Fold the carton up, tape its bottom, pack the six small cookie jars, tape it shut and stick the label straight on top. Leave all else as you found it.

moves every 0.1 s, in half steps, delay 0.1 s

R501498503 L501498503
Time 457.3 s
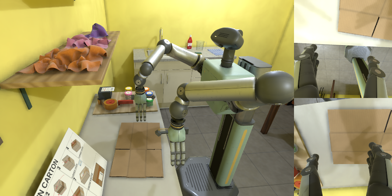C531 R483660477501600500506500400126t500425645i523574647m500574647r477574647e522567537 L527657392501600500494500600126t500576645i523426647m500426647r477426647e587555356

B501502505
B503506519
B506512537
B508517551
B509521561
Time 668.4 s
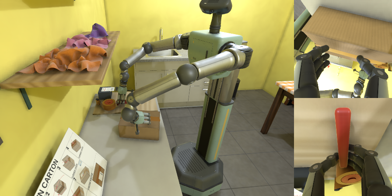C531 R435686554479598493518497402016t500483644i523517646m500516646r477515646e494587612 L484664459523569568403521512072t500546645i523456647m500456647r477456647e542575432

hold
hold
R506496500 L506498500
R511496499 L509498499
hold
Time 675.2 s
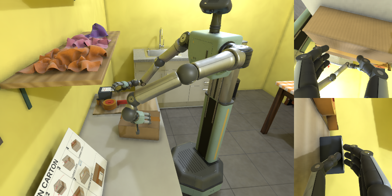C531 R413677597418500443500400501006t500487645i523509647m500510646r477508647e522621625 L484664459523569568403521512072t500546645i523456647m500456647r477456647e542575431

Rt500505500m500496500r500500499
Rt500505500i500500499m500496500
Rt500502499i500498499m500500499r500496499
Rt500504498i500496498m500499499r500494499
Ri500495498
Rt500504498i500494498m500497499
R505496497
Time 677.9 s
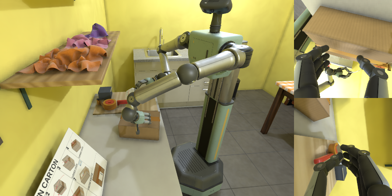C531 R474653548414522453474403502000t500492645i523502646m500507646r477501645e528600647 L484664459523569568403521512072t500546645i523456647m500456647r477456647e542575432

R557490407499504489500e518606437 L501474504487498506500t500504500i500495500m500495500r500495500
R557490407499504489500e548620429 L496444513470496514500t500508500i500492500m500492500r500492500
R558490410501504490500e571624418 L485438533461496517500t500508500i500492500m500492500r500492500
R560488410501504492500t500504498i500499500e588620402 L470458555457498518500
R551490407499504491500e604612384 L456478572457498518500
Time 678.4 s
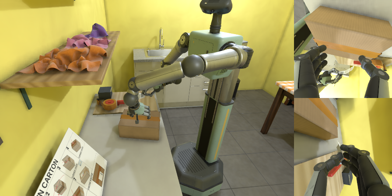C531 R489651523415531457464407504000t500492645i523502646m500507646r477501645e536629629 L481655464514585552401513506086t500553645i523449647m500449647r477448647e545563425

R537494405501504492500e611590376 L451490573461496517500
R521500402e605566376 L449494574461496517500
R505504407499502497500e585542391 L450494572460498519500
R494508420e552524412 L451494575460498519500
R490506438 L453492573463496517500
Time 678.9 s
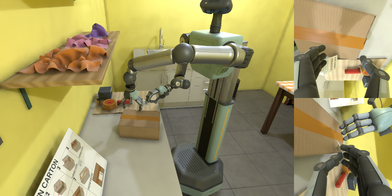C531 R494651498416536460459409505000t500492645i523502646m500507646r477501645e565652597 L467653483498599516400498502089t500554645i523447647m500448647r477447647e537555444

R493502462 L468494555473498512500
R499500485500498500500 L488496525
L499498502
hold
hold
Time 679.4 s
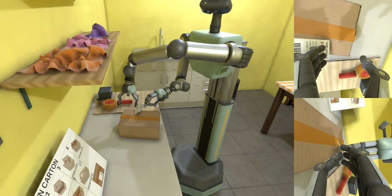C531 R493652492416536459459409505000t500492645i523502646m500507646r477501645e566653588 L460652492491600501400491501089t500554645i523447647m500448647r477447647e533554463

hold
R501498503
R499496504
L502498501
hold
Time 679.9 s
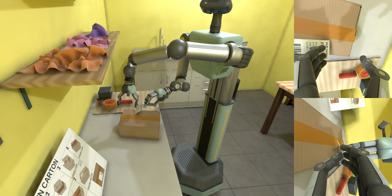C531 R492652492416535459459409505000t500492645i523502646m500507646r477501645e566653588 L461652491491600501400491501089t500554645i523447647m500448647r477447647e533554463

hold
R498508493489504509500 L499518497
R494516487477506514500 L492536498
R495526490477506512500 L492542499
R496528492484504510500 L492540499e496548520
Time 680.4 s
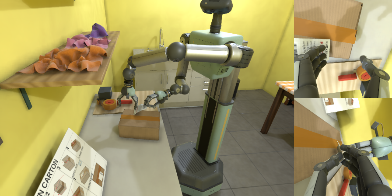C531 R491654490413526458465408516000t500492645i523502646m500507646r477501645e565653590 L459657491491600501400491501089t500554645i523447647m500448647r477447647e532558465

R501520496492502506500 L498540499
L503538499
L503530499
R503498499 L504524499
L504518499499500502500
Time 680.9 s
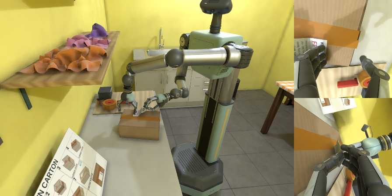C531 R491658489412521458468408521000t500491645i523503647m500506646r477501645e566653591 L458666491491600501400491501090t500554645i523447646m500447647r477447647e532567468

hold
Lm500499500
Lr500499500
Rt500503499i500499500m500497499r500501501 Lm500498500
hold
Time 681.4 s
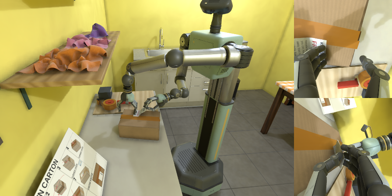C531 R491658489412521458468408521000t500491645i523504647m500506646r477501645e565653591 L458667491493600500400493501089t500554645i523447646m500448646r477448647e531568470

Ri500499499 L504512499
L511512499i500499501
Rt500503499i500499499m500498499 L518512497r500498500
R503496499t500501500i500500501m500499500 L518512497m500497501
Rt500499500i500501501m500501500 Lm500498501
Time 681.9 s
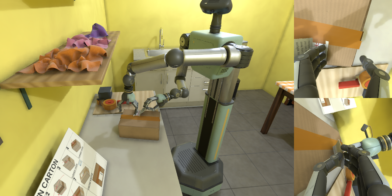C531 R491658489412521458468408521000t500490645i523504646m500506647r477502646e565653591 L460667491493600500400493501090t500554645i523448646m500447646r477447646e532567468

R500496500r500501500
R499496502t500499500i500502500m500501500r500502500 Li500499501
R499496502t500499500m500501500
R499496502t500497500i500504500m500503500r500504500 Lm500501501
R500496500t500493499i500508500m500507500r500509500 Lm500502500
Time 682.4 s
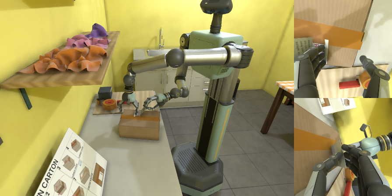C531 R491657489412521458468408521002t500489646i523506647m500508647r477504646e565653591 L460667491493600500400493501092t500554645i523446647m500445647r477446646e532567467

R500496500t500489499i500511500m500509500r500512501 Li500501500r500501500
Rt500489499 Lm500503500
R500498500t500491499r500507500
Rt500493500 Li500501501m500503501
Rt500496500 Lm500504501r500501501
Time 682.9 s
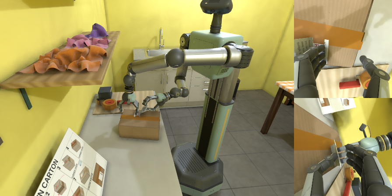C531 R490656490412521458468408521022t500477644i523517647m500517647r477516647e565653591 L461667491493600500400493502092t500554645i523446646m500445646r477446646e532567467

R507498498
R511498497t500499500
R514500496t500501500i500500499 Lm500505501
R514500496
R516500497t500502501
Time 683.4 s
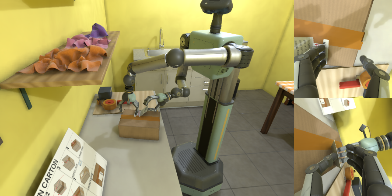C531 R492656489411521459468408521024t500475644i523517647m500517647r477517646e566653591 L461667491493600500400493502091t500555645i523447647m500446647r477447647e532567467

R516498497t500504500
Rt500506500 Lr500502500
R504498499t500505500 Lm500505500
Rt500504500 Li500501500
Lm500505500
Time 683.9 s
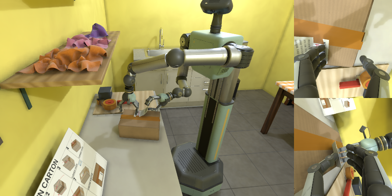C531 R495656489412521458468408521020t500479645i523517646m500517647r477517646e568653590 L461667491493600500400493502090t500555645i523447647m500447647r477447647e532567467

Lm500504501
Lm500503501
hold
R501500498 Lr500502501
hold
R500500500 Lm500502501
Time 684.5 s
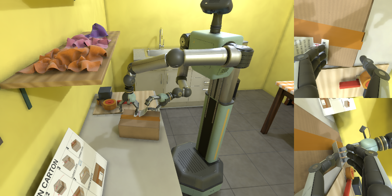C531 R495656489412521458468408521018t500481645i523517646m500517647r477517646e568653590 L461667491493600500400493502089t500555645i523447646m500448646r477447646e532567467

Li500501501
hold
L504512501
L508512501i500502501
L510512501m500501501
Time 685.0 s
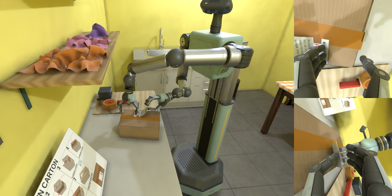C531 R494656489412521458468408521018t500481645i523517646m500517647r477517646e568653590 L461667491493600501400493502089t500555645i523447647m500448647r477447647e532566466

L508512501
Li500499500m500498500r500499500
Li500498500m500497500r500498500
Li500497500m500496500r500497500
Lm500495500
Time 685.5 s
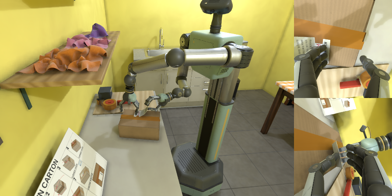C531 R494657489412521458468408521018t500481645i523517646m500517647r477517646e568653590 L461667491492600500400492501086t500555645i523450647m500451647r477450647e532566465

Li500496500m500495500r500497500
Lm500494500r500496500
R505498497 Li500496500m500493500
R511498497 Li500495500r500496500
R517500499 Lm500493500r500496500
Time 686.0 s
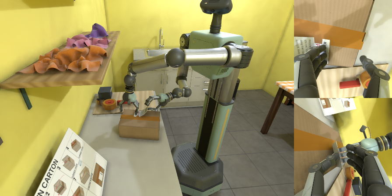C531 R495657489412521458468408521018t500481645i523517646m500517647r477517646e568653590 L461667491492600500400492501087t500555645i523449647m500450647r477449647e532566465

R518500497 Lm500492499r500496500
R513498498 Li500495500r500495500
Lm500492499
R504500499 Lm500497500
Li500494499m500503500r500495499
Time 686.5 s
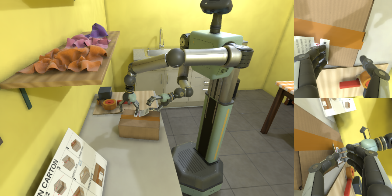C531 R498656489412521458468408521018t500481645i523517646m500517647r477517646e570653590 L461667491492600500400492501095t500554645i523448647m500442646r477448647e532566465

Lm500505500r500494499
hold
Lm500504501
Li500494500
Li500494500m500504501
R516498503499500502500t500496500i500504500m500504500r500503500 Lm500504501r500496500
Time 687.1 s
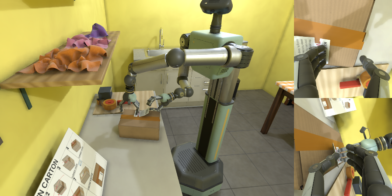C531 R498657488412521458468408521018t500481645i523517646m500517647r477517646e571653590 L461667491492600500400492501092t500554645i523447646m500445646r477446646e532566464

R543498510500498506500t500493500i500507500m500507500r500507500e516496516
R557496525501492509500t500490500i500510500m500510500r500510500e508492547 Lm500504501r500499500
R549494545500480513500t500488500i500511500m500511500r500512500e485480592 Lr500499501
R529494560500472515500t500488500i500512500m500512500r500512500e458466625 L513512500i500496501m500504501r500500501
R510492568500468515500t500488500i500512500m500512500r500512500 L528512497r500501501
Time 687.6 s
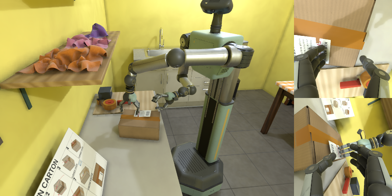C531 R508656494414516452472406519036t500473645i523526646m500526647r477526646e572651601 L462667491492600501400492501090t500554645i523446646m500447646r477444646e532566465

R494492570498470512500t500491500r500508500 L542512494
R484490568499472510500 L551512493i500497500
R481488565499474508500 L552512494m500498500
R479488565498476508500 L553512492i500492500
R479488567498476508500 L553512492i500491499m500497500r500495499
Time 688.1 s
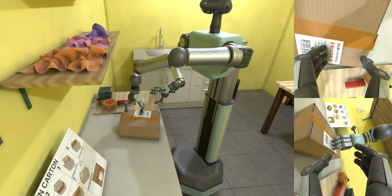C531 R506653514431507428478403512059t500461645i523538646m500538647r477538647e554632634 L471667490492600500400492501087t500555645i523450647m500451647r477450647e533562454

R479488567498476508500 L551512491m500496500r500494499
R482492549498482506500 L551512493i500492499m500496500
R493496521 L551512493m500494500r500496500
R501498503 L540510492i500494500m500492500
L525510493m500491500
